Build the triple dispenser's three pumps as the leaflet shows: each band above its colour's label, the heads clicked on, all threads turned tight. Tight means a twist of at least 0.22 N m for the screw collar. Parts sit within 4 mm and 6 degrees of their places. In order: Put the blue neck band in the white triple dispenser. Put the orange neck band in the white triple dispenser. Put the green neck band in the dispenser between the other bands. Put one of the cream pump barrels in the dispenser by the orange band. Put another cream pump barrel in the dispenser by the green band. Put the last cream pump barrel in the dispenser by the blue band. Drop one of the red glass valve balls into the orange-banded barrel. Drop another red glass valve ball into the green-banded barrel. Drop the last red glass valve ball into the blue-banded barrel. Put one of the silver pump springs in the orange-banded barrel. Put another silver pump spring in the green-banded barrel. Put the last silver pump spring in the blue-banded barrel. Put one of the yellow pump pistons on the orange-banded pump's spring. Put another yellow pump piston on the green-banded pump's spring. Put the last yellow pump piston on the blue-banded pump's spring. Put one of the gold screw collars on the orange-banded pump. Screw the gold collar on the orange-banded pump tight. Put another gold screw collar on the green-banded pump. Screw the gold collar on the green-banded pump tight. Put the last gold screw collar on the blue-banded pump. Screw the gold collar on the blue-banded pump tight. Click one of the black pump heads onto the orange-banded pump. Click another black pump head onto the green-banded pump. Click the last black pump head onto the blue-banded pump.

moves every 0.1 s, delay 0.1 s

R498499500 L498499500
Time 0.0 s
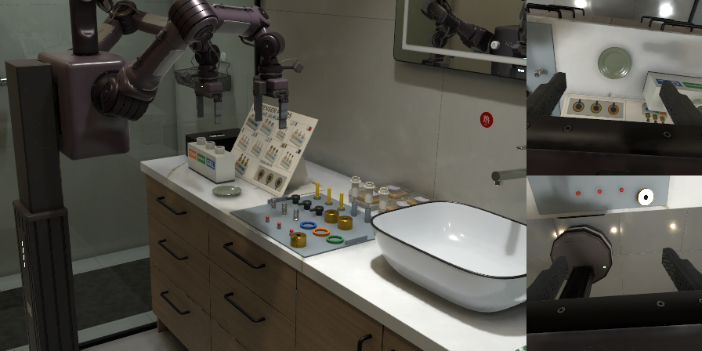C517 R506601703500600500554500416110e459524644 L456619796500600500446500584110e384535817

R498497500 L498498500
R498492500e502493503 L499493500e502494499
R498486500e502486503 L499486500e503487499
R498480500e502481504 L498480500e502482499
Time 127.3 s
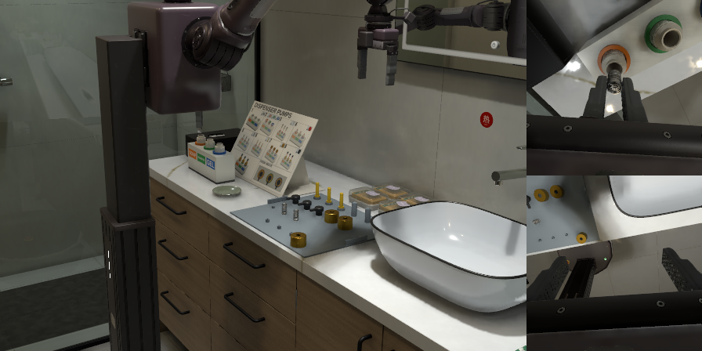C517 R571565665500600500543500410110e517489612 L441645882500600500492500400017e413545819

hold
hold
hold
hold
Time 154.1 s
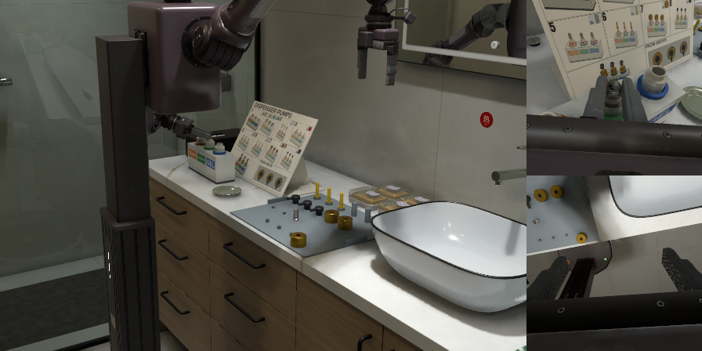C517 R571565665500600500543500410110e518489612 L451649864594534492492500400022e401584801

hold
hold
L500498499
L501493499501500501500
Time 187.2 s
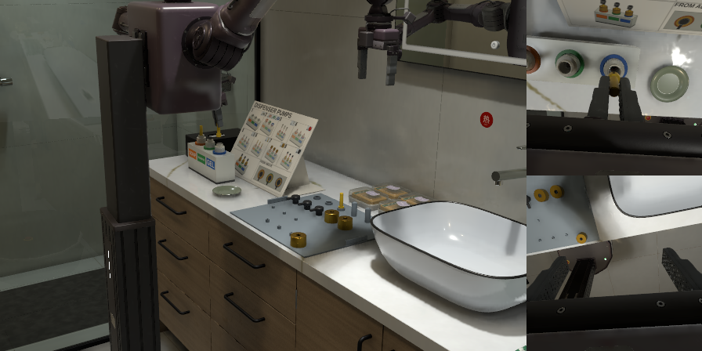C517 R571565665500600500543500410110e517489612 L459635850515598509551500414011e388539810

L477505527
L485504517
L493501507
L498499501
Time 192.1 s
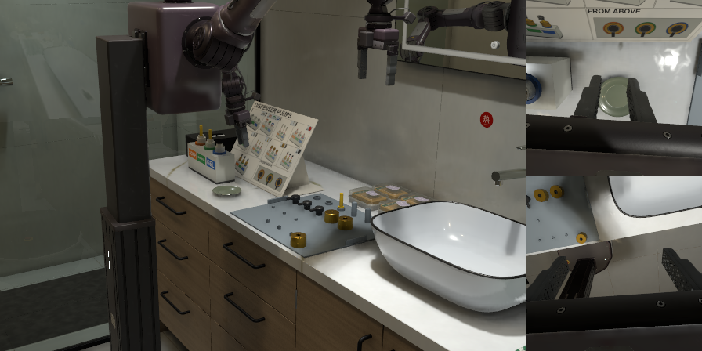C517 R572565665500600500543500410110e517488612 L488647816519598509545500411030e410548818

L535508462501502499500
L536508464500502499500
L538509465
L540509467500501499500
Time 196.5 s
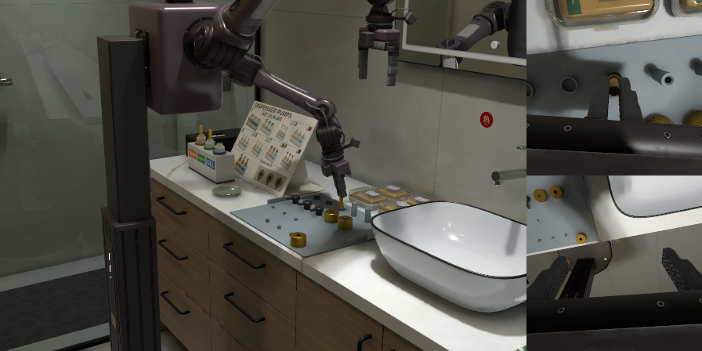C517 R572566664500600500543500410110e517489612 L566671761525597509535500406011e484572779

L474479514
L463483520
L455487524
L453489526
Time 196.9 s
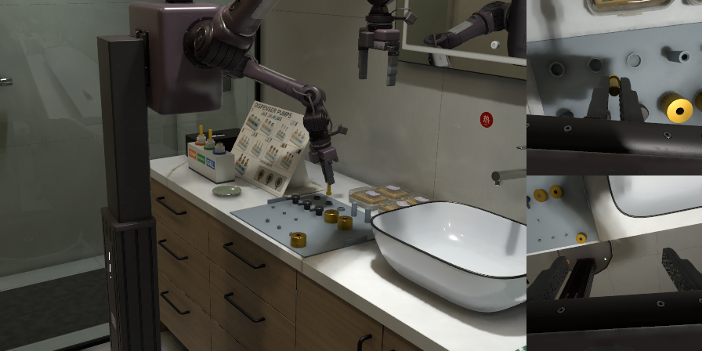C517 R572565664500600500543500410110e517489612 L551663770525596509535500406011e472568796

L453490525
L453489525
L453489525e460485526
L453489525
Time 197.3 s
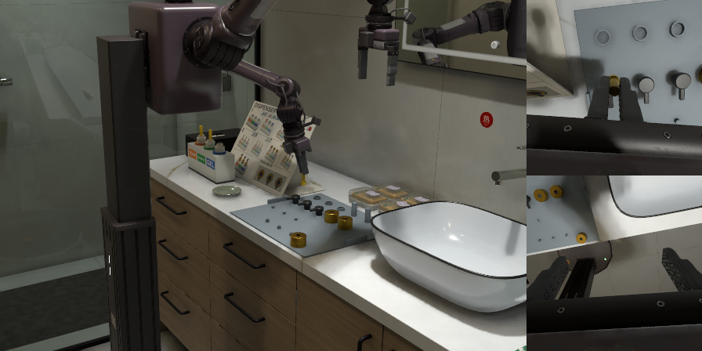C517 R572565664500600500543500410110e517489612 L531658781525596509535500406011e453563811

L454489525
L454489525
L453489525
L453489526
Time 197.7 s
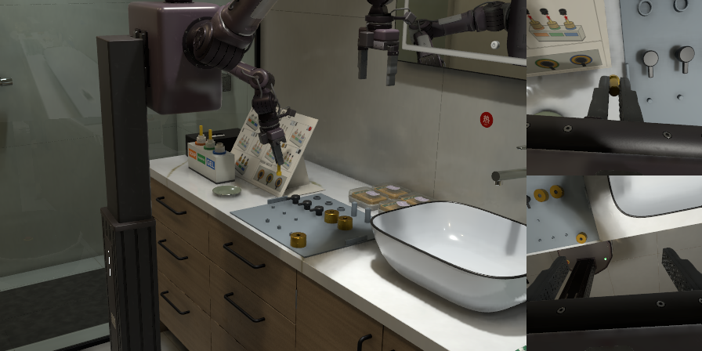C517 R572565665500600500543500410110e517489612 L511653793525597509535500406011e431557818

L454489526
L456489528
L457489529
L458488532
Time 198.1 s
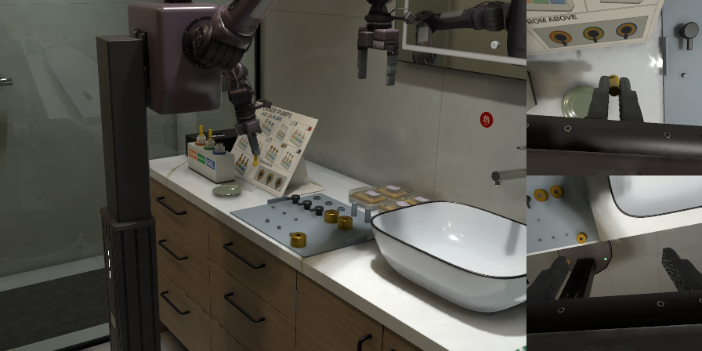C517 R571565665500600500543500410110e517489612 L491649806524597509535500406011e408549818

L461488534
L463489536
L465488538
L468488540
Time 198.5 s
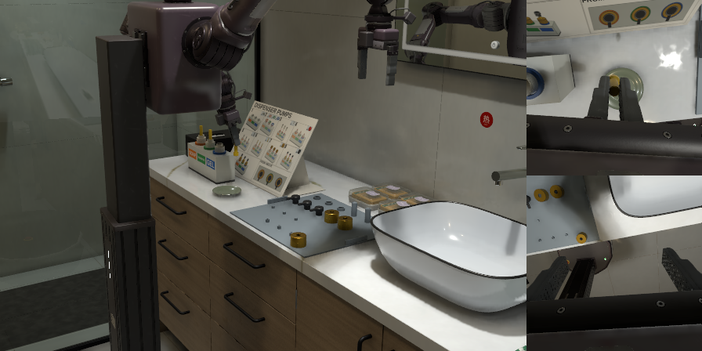C517 R571565665500600500543500410110e517489612 L475643822525597509535500406011e391541812

L470489542
L472489542
L474489539e489498494
L479491530
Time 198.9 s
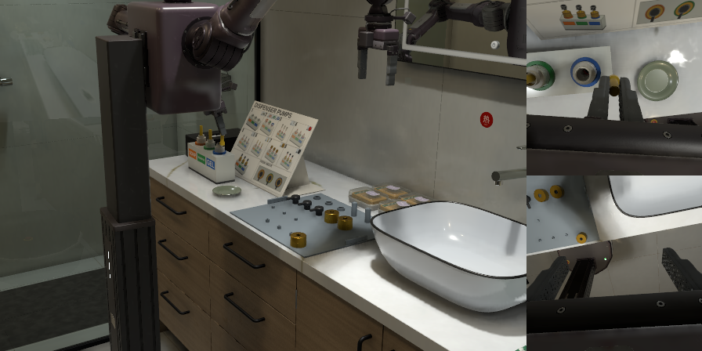C517 R571565665500600500543500410110e518489612 L464639839524597509535500406011e386538809

L486493520
L492497509
hold
hold
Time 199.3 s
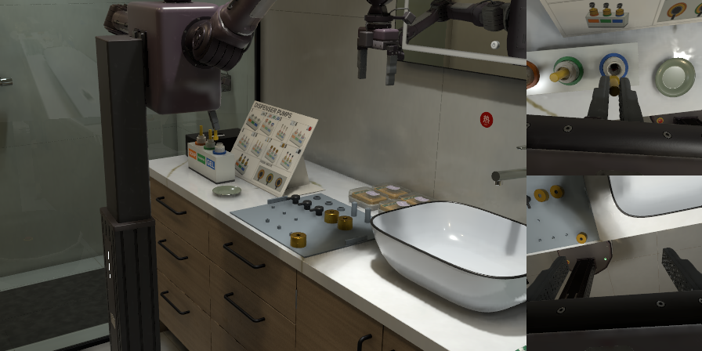C517 R571565665500600500543500410110e518489612 L458638847524597509535500406011e383537807

hold
L500499499
hold
L502501500
L507505501
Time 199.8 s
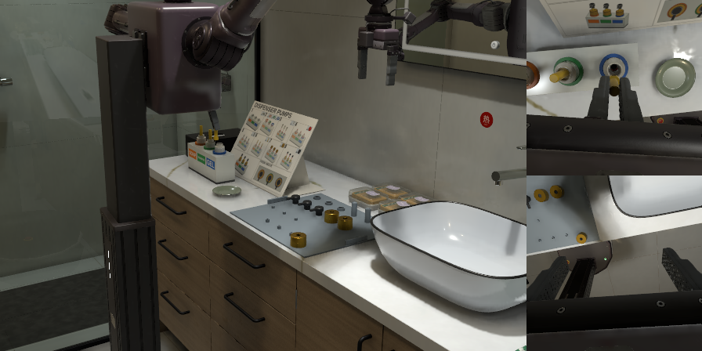C517 R571565665500600500543500410110e518489612 L459638847524597509535500406011e384538807

L508509502
L505510500
L501510499
L499512498
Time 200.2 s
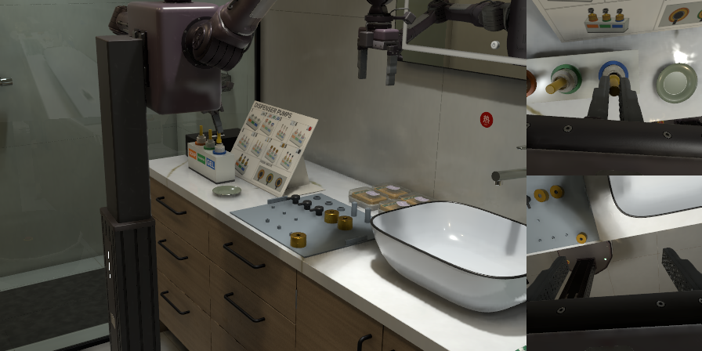C517 R572565665500600500543500410110e518489612 L462642848524597509535500406011e387539810

L499512499
L500512499
L500509499
L500505499
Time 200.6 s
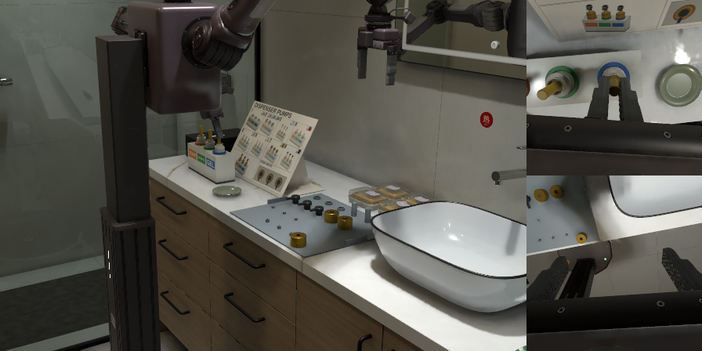C517 R571565665500600500543500410110e518488612 L462647848524597509535500406011e389540811

hold
hold
hold
L499502499
L499500499500500500513
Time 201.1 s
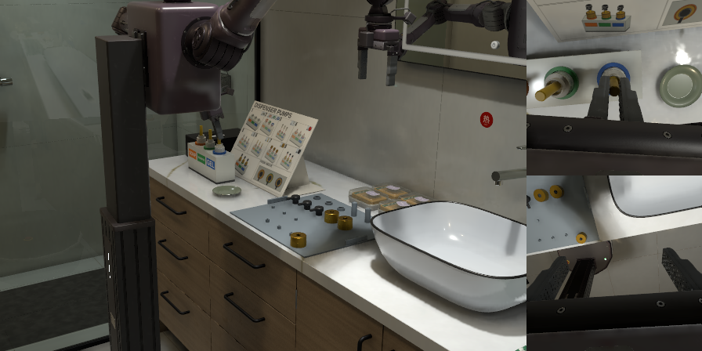C517 R571565664500600500543500410110e518489612 L462647848524597509535500406011e389540811

hold
hold
hold
L499500498
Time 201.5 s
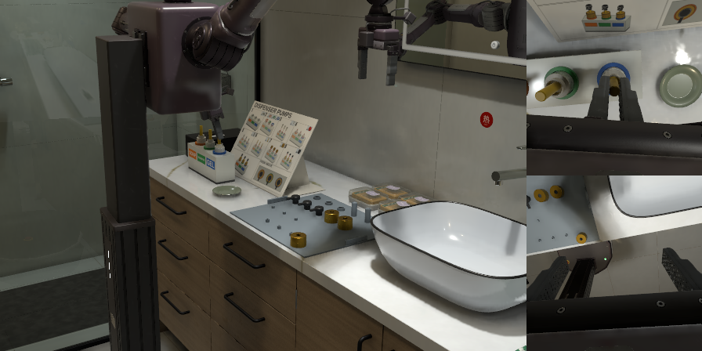C517 R571565665500600500543500410110e518489612 L462647848524597509535500406015e389540811

hold
L499497499
L499487499
L501477497500500500535
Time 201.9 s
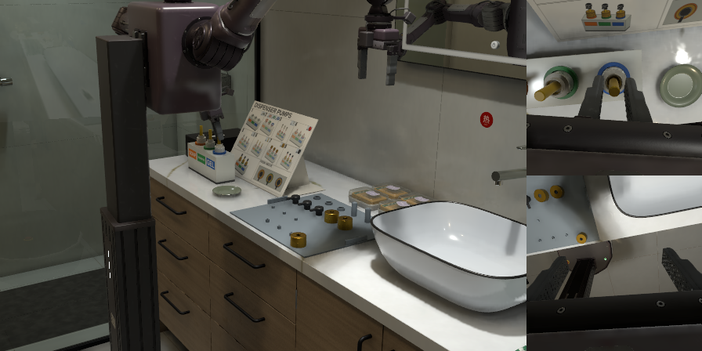C517 R571565665500600500543500410110e517489612 L461647848524597509535500406024e389540811

L504476493
L509480486
L520491476500499501500
L528502466500498501500
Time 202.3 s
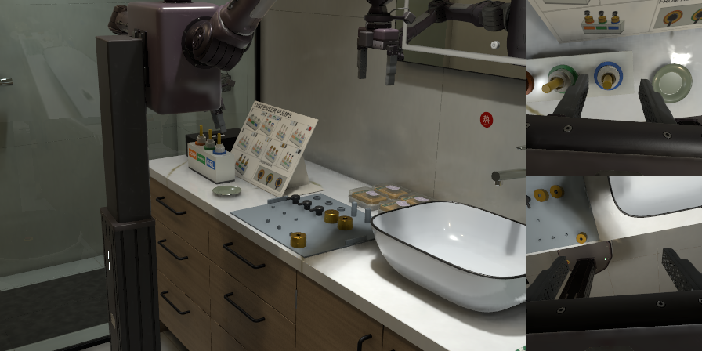C517 R571565665500600500543500410110e518489612 L464637844524597509536500407059e387539810

L533508460500498501500
L534509459500498501500
L533509458
L532509458499498501500
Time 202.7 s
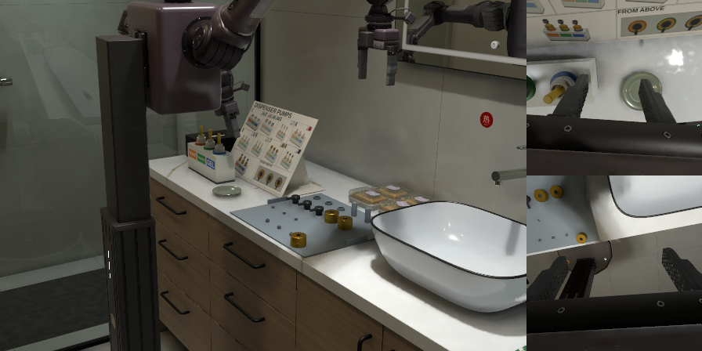C517 R572565665500600500543500410110e518488612 L479641827522597510538500408059e397543815

L533508458
L534508458500499500500e542514510
L534509458500498500500e547512508
L534508459500498501500e549515505
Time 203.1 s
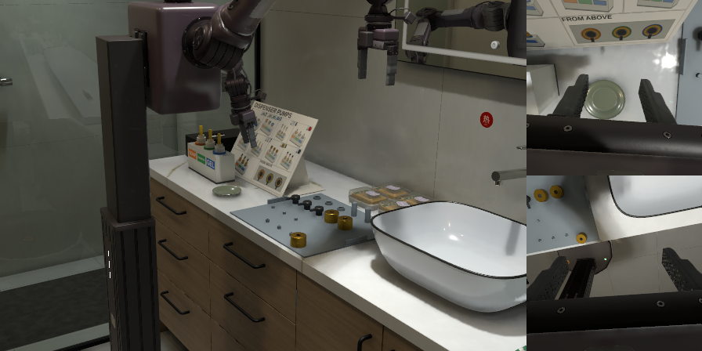C517 R571565665500600500543500410110e517488612 L494645808521597509541500409059e415549819

L533509459500498501500e551518500
L533509459
L533509458499499501500
L533509458499498501500
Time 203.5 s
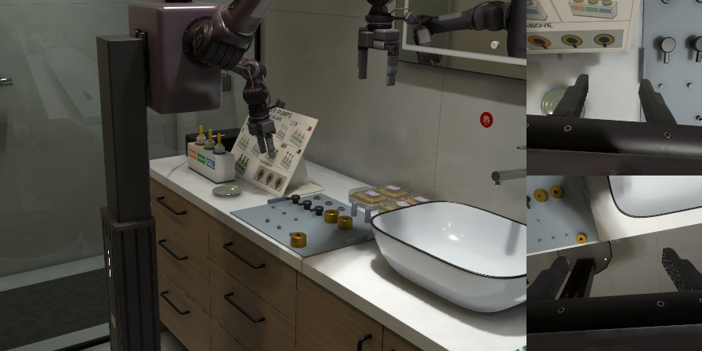C517 R572565665500600500543500410110e517488612 L509649790520598510543500410059e437557817

L533509459
L532508459500498500500
L533508459
L533508459499499501500e548510471
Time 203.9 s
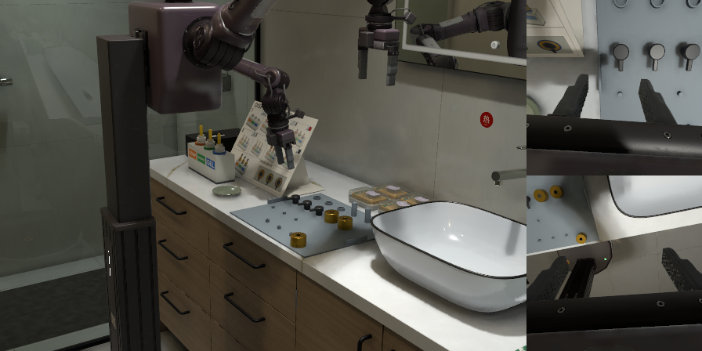C517 R572565665500600500543500410110e517488612 L522653774518598510546500411059e453563811

L533509459499498501500
L533509459
L532513460500499500500
L531517462500498500500
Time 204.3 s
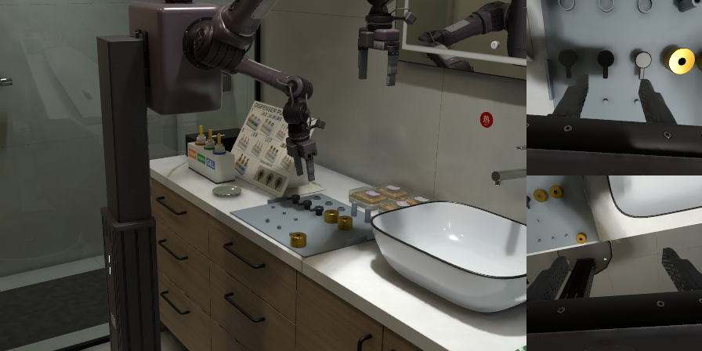C517 R572565664500600500543500410110e517489612 L537658755517598509548500412059e473568796

L529521464499498500500
L525523467499499500500
L519520476500499500500
L512514485500499500500
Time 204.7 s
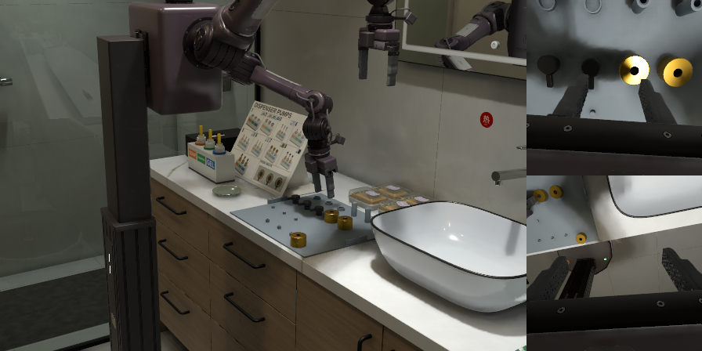C517 R572566664500600500543500410110e517489612 L552668738515598509550500413059e487573772

L504507494
L500502499
hold
hold
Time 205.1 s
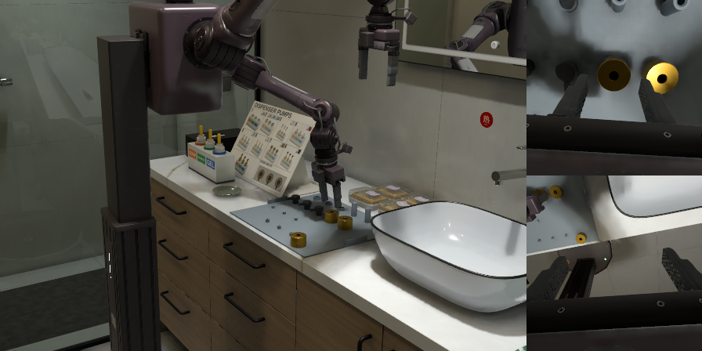C517 R572565664500600500543500410110e517489612 L554671735515598509551500414059e488574769

hold
hold
L500508502
L502516503
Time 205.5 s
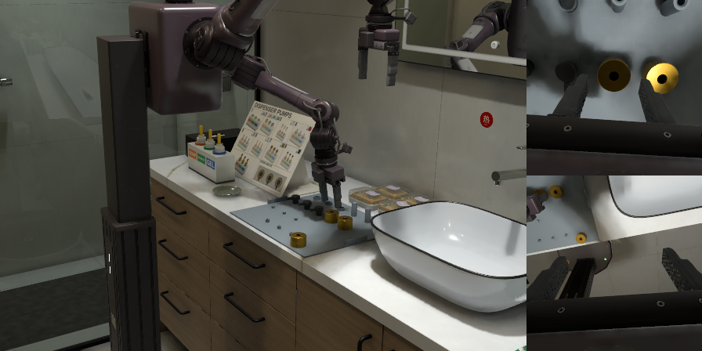C517 R572566664500600500543500410110e517489612 L554671735515598509551500414059e488574769

L501520503
L499518501500500500482
L498514501
L498508500
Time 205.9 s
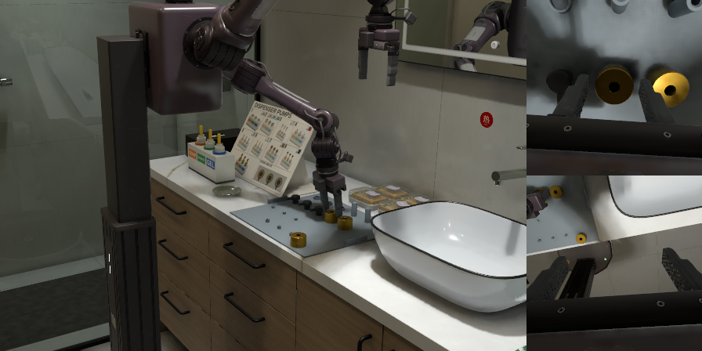C517 R572566664500600500543500410110e517489612 L555680736514599509551501414059e488578763

L498503500
hold
hold
hold
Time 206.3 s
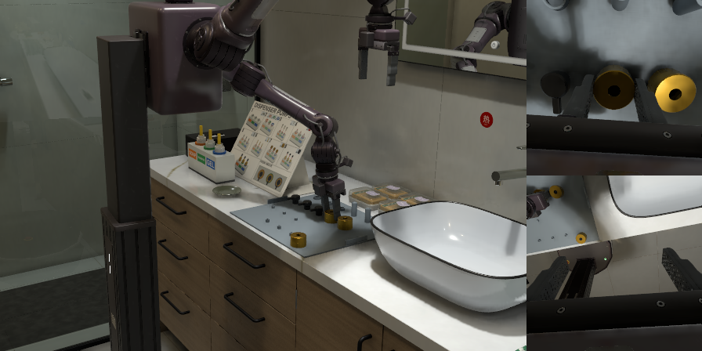C517 R572566664500600500543500410110e517489612 L555682735515599509551500414045e488578763

hold
L499499501500500499494
hold
hold
hold
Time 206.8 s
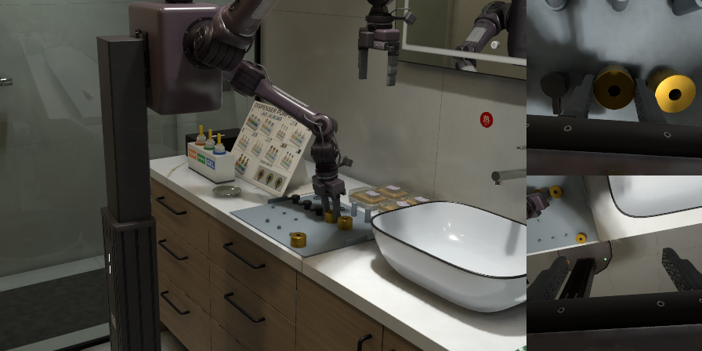C517 R572566664500600500543500410110e517489612 L555682736515598509551500414045e487578763

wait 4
L498488502500499500500
L496475504500497500500
L489467512500494500500
L480466522500492500500
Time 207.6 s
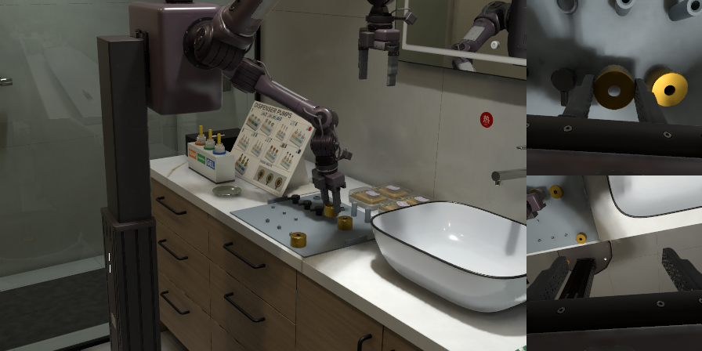C517 R572566664500600500543500410110e517489612 L554673738515598510555500417045e486575771

L472472533499491500500
L466481540499491501500
L464485543500492501500
L463486542500492501500
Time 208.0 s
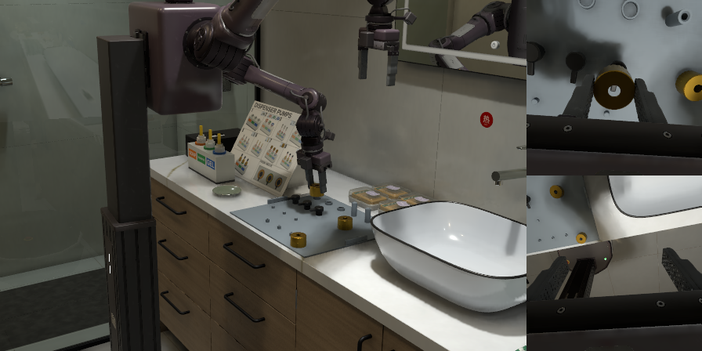C517 R572565665500600500543500410110e517489612 L541664755514598511565500424045e475572790

L464486541500491500500e468489535
L464486541500491500500
L464486542500492501500
L463487542500492501500
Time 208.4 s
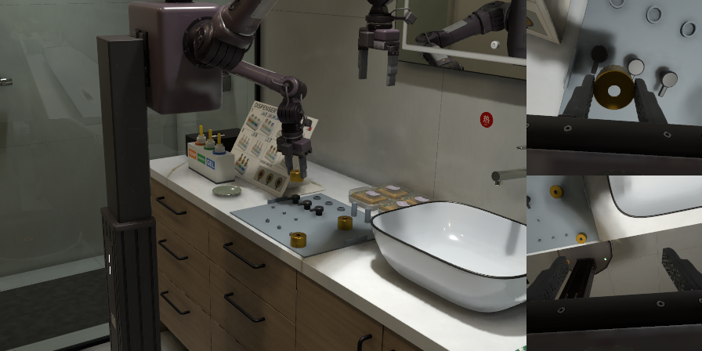C517 R572566664500600500543500410110e517489611 L525657773512598513575500434045e460568806

L464487542500491500500
L465486542500491500500
L465486541500492500500
L465486541500492500500
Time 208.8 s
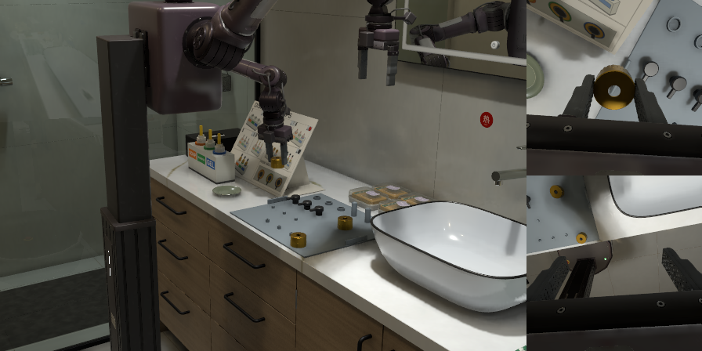C517 R572565665500600500543500410110e517489612 L510651792510598514583500444045e440562815

L464486541500491500500
L464486541500491500500
L465486541500492501500
L465486541500492501500
